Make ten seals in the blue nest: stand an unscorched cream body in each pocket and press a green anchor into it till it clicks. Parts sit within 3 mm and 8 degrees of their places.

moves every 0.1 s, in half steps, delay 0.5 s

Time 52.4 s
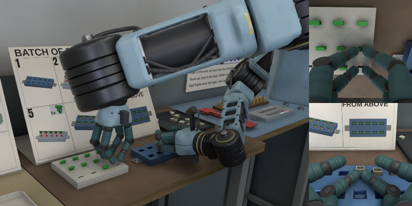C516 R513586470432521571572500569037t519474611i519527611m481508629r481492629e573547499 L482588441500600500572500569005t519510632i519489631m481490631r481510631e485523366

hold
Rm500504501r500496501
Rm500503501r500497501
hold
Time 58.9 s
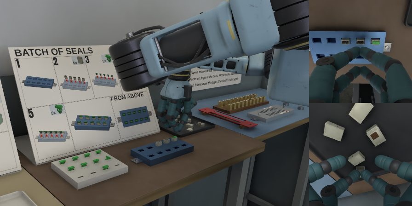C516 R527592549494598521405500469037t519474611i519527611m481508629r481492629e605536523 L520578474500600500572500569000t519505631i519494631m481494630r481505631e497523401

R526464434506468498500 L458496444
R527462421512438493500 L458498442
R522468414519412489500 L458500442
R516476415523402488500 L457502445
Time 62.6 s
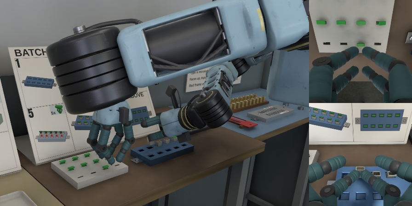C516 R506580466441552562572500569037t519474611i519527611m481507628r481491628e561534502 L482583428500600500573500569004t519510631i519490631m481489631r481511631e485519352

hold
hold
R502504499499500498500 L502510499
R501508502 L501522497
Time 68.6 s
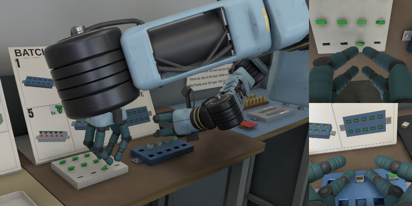C516 R513580476437550559574518564037t519474611i519527611m481517631r481483631e580540512 L481582427510599510572486568005t519511631i519489632m481489631r481510631e486519347

R559514601421554462500 L495506493513500486500
R557520597425558456500
R553524588431560456500
R544526566447558464500 L502500499502500499500
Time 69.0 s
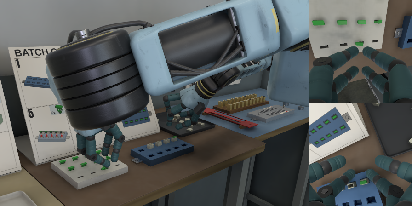C516 R523580494452581532586537535037t519474611i519527611m481517631r481483631e604527529 L479582425527593525568463564005t519511631i519489632m481489631r481510631e489519340

R533526542467552475500
R522518521485534485500
R512510508
hold
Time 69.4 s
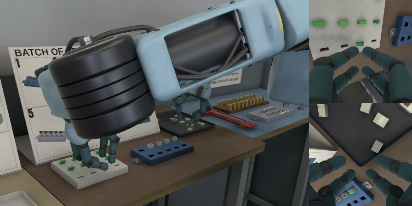C516 R533583510476597501597524491037t519474611i519527611m481517631r481483631e618514533 L478583424536587534563451560005t519511631i519489632m481489631r481510631e490520338

hold
L502498499
L502498499
hold
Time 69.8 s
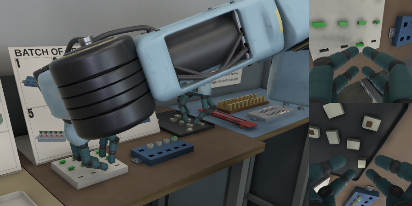C516 R540587519490598482591501458037t519474611i519527611m481517631r481483631e619513533 L478583425536587535563450559005t519511631i519489632m481489631r481510631e490520337

hold
R500498496 L501500497
hold
hold
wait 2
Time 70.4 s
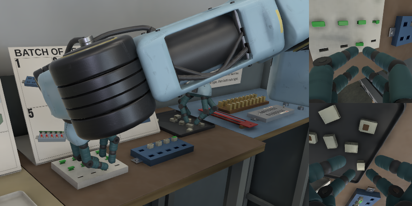C516 R540588519491598482590500457037t519474611i519527611m481517631r481483631e619513533 L478583425536587534563450559005t519511631i519489632m481489631r481510631e490520337

R507502491494500492500 L507510501
R513506484490500482500 L511520504
R515510478487500475500 L512526508
R515512478487498475500 L510522509
R511512484492498482500 L507516506
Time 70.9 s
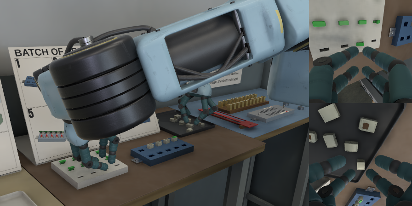C516 R540587519491598482590500457037t519474611i519527611m481517631r481483631e619513533 L478584424536587534563450559005t519511631i519489632m481489631r481510631e490520337

R509512490 L506510504
R505508496 L504506500
hold
hold
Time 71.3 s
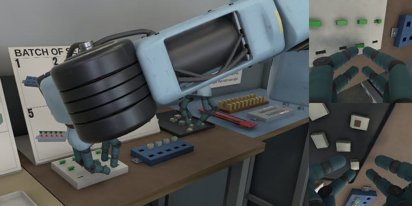C516 R542589516501597476590489457037t519474611i519527611m481517631r481483631e616515533 L480587425537586534563450559005t519511631i519489632m481489631r481510631e491522338

hold
Rr500499500 L502500499i500500499
hold
Rr500498500
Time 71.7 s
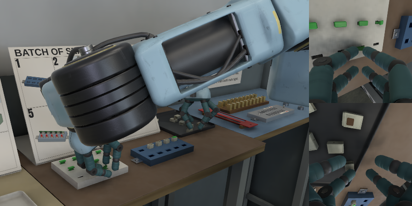C516 R543590515507596474589483459037t519474611i519527611m481517631r481483631e613517533 L480589426536587534563450559005t519511631i519489632m481489631r481510631e491523339

R499502503500502500500r500497501
R494502507
R487502510 Li500500501
R482502514r500498501
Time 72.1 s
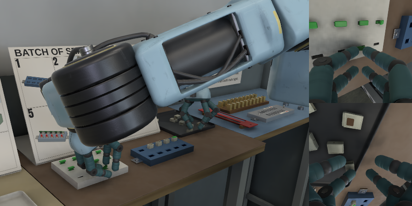C516 R543591515507596474589483459037t519474611i519527611m481517631r481484631e613517533 L480589426536587534563450559005t519511631i519490631m481489631r481510631e491523339

R480502515
R481502517
R486502513
Li500499500
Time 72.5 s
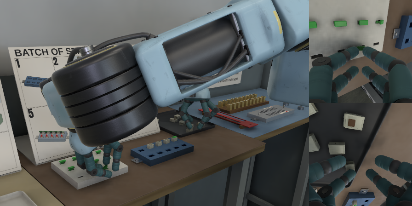C516 R543591516506596474589483458037t519474611i519527611m481517631r481484631e613517532 L481589426536587535563450559005t519511631i519490631m481489631r481510631e491523339

R497498503r500497501
R500490500
R497486503502500506500
R495484509506500513500
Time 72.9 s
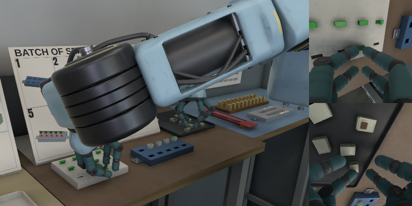C516 R539591518507596473589482458037t519474611i519527611m481517631r481486630e610518532 L481589426536587535563450559004t519511631i519490631m481489631r481510631e491523339

R492488512511500521500
R491490515513500525500
R492492512511500521500
R495494509506500515500
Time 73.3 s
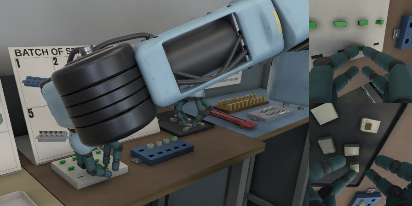C516 R539590519506596474589483458037t519474611i519527611m481517631r481484631e609519532 L480589426536587534563450559005t519511631i519490631m481489631r481510631e491523339

hold
hold
hold
hold
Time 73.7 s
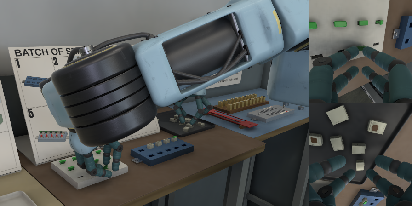C516 R537588522494598480590497457037t519474611i519527611m481517631r481483631e614516533 L481589426536587535563450559005t519511631i519490631m481489631r481510631e491523339

Lt500494500i500505500m500505500r500495500
hold
Lt500494500i500505500m500505500
Lt500498499i500502499m500502499r500498499
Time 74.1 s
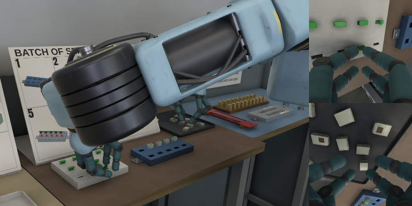C516 R536588522491598481590500457037t519474611i519527611m481517631r481483631e615515533 L481589426536587534563450559005t519511631i519490631m481489631r481510631e491523339

Lt500495497i500507497m500506497r500494497
Lt500492495i500512494m500511494r500489494
Lt500491495i500513493m500512494r500488494
hold
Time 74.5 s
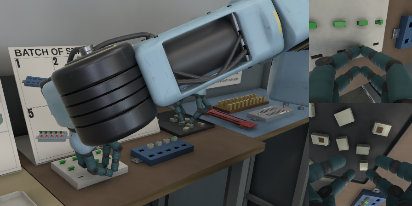C516 R536588522491598481590500457037t519474611i519527611m481517631r481483631e616515533 L481588426536587535563450559000t519507632i519493632m481493631r481507631e491523339

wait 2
L501496497
L501492497
L498484496
L498478494
L498476494
L498478494
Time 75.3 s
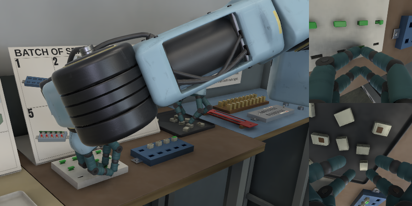C516 R536588522491598481590500457037t519474611i519527611m481517631r481483631e616515533 L481589426536587535563450559000t519507631i519493631m481494630r481506630e491523339

L504476505497500503500
L518470521494500507500
L543466549488500512500
L570464581480500519500
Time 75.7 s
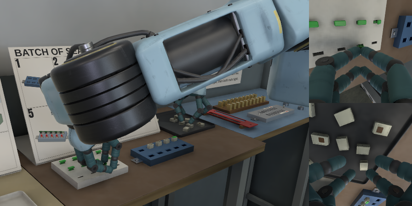C516 R536588522491598481590500457037t519474611i519527611m481517631r481483631e616515533 L480586426536587535563450560000t519507631i519493631m481494630r481506630e491522338

L589468605475500524500
L599474619475500528500
L601480620475500528500
L602486621477500527500
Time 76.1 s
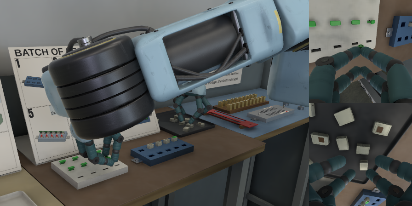C516 R536588522491598481590500457037t519474611i519527611m481517631r481483631e615515533 L482581429533589532564454561000t519507631i519493631m481494630r481506630e489520340

L603490619477500527500
L604496621477500527500
L593504606480500524500
L573512584485500520500
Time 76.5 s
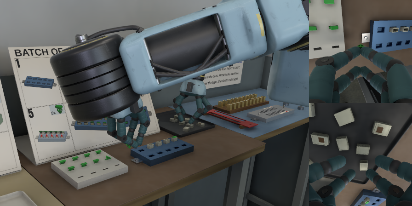C516 R536588522491598481590500457037t519474611i519527611m481517631r481483631e615515533 L497577447520596518570473566000t519507631i519493631m481494630r481506630e485522361

L549514553
hold
L509504505501500502500
hold
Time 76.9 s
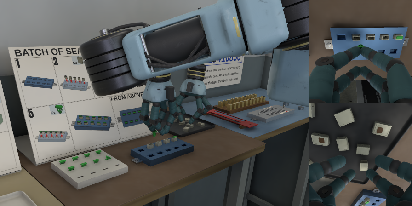C516 R536588522491598481590500457037t519474611i519527611m481517631r481483631e616515533 L512576465507600505572492569000t519507631i519493631m481494630r481506630e488522384

hold
hold
hold
hold
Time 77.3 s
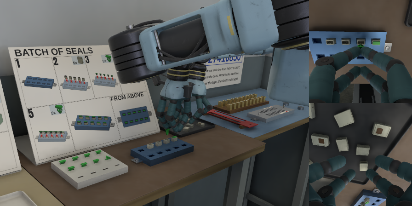C516 R536588522491598481590500457037t519474611i519527611m481517631r481483631e615515533 L520578474500600499573501569000t519507631i519493631m481494630r481506630e496521402

hold
L498500496
hold
hold
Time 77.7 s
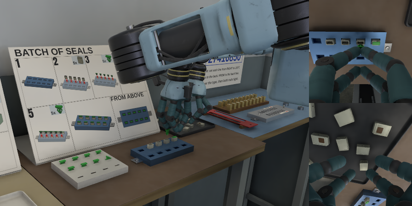C516 R536588522491598481590500457037t519474611i519527611m481517631r481483631e616515533 L520579474500600500573501569000t519507631i519493631m481494630r481506630e496521402

hold
R506500493 L501508497t500487494i500519490m500517491r500483491
R510504489500502500500 L502514495t500484492i500523487m500520488r500480488
R511508491 L502518495502500499500m500521488r500479488
R506514493 L502516495i500523486
R503516497 L501514497
R501518497 L501512497
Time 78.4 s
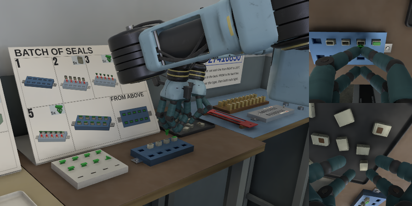C516 R536588522491598481590500457037t519474611i519527611m481517631r481483631e616515533 L520579474500600500573501569000t519507631i519493631m481494630r481505630e496521402

R501516497 L501510497
R501512497 L501508497
L501506497
hold
